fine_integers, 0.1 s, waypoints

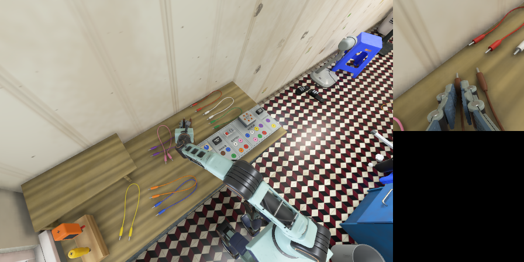R 780 37 21, 70 -44 -56, -53 -85 0, 11. Base. Camera 314 325 952, 36 -30 -88, -58 -81 4
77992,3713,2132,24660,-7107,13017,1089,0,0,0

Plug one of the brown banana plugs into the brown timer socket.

77112,3711,5505,24745,-7070,12960,31,-5,-1,-1
